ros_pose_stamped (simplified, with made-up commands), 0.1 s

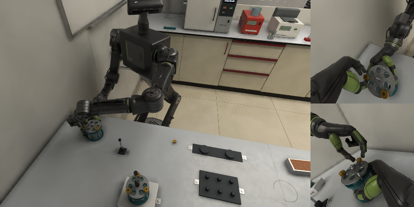R 514 86 37, 30 88 -36, 95 -28 13, 72, tips 15 10 125, 21 103 125, 4 91 126, -13 93 122, -27 93 108. L 554 70 108, 0 0 -100, -18 98 0, 22, tips 15 -28 124, 24 -66 125, 5 -66 125, -10 -41 59, -22 -40 53. Base. Camera 726 740 824, -54 -49 -69, -68 73 1
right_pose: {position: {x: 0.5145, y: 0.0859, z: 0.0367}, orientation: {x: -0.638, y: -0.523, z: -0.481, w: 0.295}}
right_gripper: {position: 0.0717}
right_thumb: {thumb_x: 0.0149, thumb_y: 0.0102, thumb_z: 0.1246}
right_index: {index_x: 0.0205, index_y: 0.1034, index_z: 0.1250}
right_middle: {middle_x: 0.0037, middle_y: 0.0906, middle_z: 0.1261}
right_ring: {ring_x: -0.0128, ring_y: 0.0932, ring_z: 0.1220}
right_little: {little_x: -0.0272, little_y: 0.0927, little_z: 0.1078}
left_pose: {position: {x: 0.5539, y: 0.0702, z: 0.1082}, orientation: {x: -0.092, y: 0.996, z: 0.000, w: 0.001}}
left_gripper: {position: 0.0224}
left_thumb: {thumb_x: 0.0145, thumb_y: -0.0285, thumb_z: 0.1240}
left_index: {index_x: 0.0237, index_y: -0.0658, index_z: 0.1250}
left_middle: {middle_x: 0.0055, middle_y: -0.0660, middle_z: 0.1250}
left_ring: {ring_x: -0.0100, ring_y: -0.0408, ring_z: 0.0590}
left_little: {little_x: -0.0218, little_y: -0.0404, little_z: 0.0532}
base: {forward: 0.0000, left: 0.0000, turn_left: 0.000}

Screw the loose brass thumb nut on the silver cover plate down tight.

right_pose: {position: {x: 0.5144, y: 0.0862, z: 0.0367}, orientation: {x: -0.639, y: -0.525, z: -0.480, w: 0.293}}
right_gripper: {position: 0.0569}
right_thumb: {thumb_x: 0.0148, thumb_y: 0.0353, thumb_z: 0.1217}
right_index: {index_x: 0.0222, index_y: 0.0918, index_z: 0.1283}
right_middle: {middle_x: 0.0030, middle_y: 0.0812, middle_z: 0.1244}
right_ring: {ring_x: -0.0126, ring_y: 0.0901, ring_z: 0.1222}
right_little: {little_x: -0.0271, little_y: 0.0928, little_z: 0.1077}
left_pose: {position: {x: 0.5538, y: 0.0694, z: 0.1091}, orientation: {x: -0.250, y: 0.968, z: -0.004, w: 0.000}}
left_gripper: {position: 0.0239}
left_thumb: {thumb_x: 0.0146, thumb_y: -0.0278, thumb_z: 0.1241}
left_index: {index_x: 0.0237, index_y: -0.0669, index_z: 0.1250}
left_middle: {middle_x: 0.0065, middle_y: -0.0664, middle_z: 0.1249}
left_ring: {ring_x: -0.0104, ring_y: -0.0411, ring_z: 0.0623}
left_little: {little_x: -0.0211, little_y: -0.0399, little_z: 0.0556}
base: {forward: -0.0001, left: 0.0001, turn_left: 0.000}
